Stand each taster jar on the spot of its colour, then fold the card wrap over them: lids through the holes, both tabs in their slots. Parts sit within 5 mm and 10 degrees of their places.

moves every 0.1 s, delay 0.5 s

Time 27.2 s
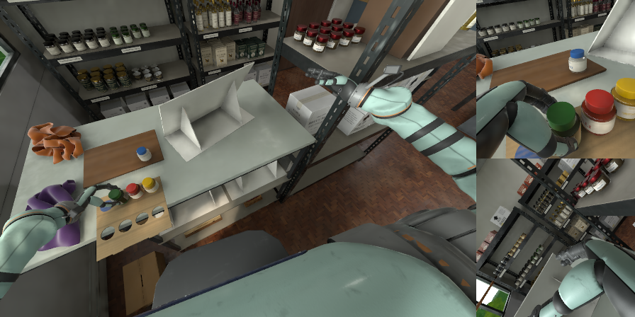C555 R556562364401490513511522597081t513490603i518589604m503590605e627570269 L396638303552581526544500410040t513487604i518435605m503435605e383594198

Lt500501500i500499500m500499500
Lt500501500i500498500m500498500
Lt499502500i500498500m500497500
L500497498t499503500i500497500m500497500
L497490497t499508500i500492500m500492500
L493481497t500512500i500488500m500487500
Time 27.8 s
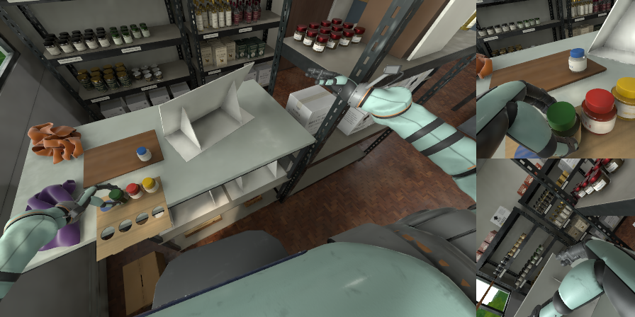C555 R556562364401490513511522597081t513490603i518589604m503590605e627570269 L396638304552581526544500410041t513489604i518434605m503435605e383595198

L490471499500499500500
L490466505500498500500
L496470521500496499500
L503479538500494499500
L509487547500494500500
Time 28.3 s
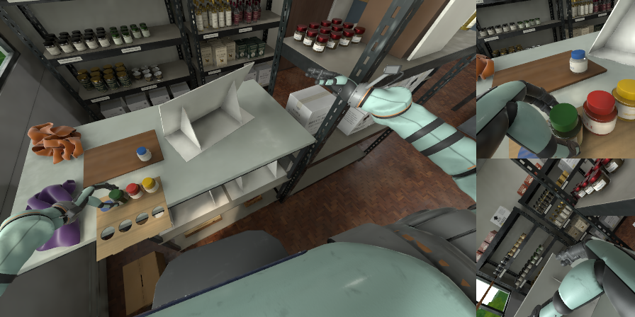C555 R556562364401490513511522597081t513490603i518589604m503590605e627570269 L395636303552581526544500410053t512494605i518428606m503429605e382593197

L512493549500494501500
L512496546500493501500
L511497541501494500500
L508499535501495500500
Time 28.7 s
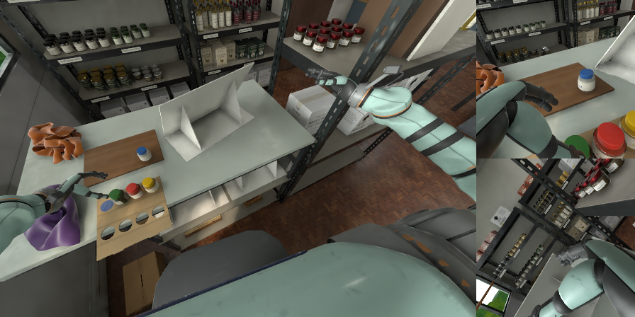C555 R556562364401490513511522597081t513490603i518589604m503590605e627570269 L393624310551581528548500412070t513502604i518420605m503420605e377588201

L506502531501495501500
L504503525501496501500
L503503519500497500500
L501502511
